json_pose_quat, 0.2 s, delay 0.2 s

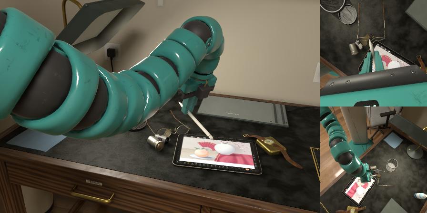R 660 168 124, 0 33 -94, 99 9 4, 9. Camera 188 -514 513, 44 79 -42, 88 -48 2
{"arm": {"position": [0.660, 0.168, 0.124], "rotation": [0.113, -0.661, -0.731, -0.127], "gripper": 0.009}}

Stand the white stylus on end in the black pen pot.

{"arm": {"position": [0.639, 0.218, 0.181], "rotation": [0.211, -0.651, -0.691, -0.231], "gripper": 0.000}}
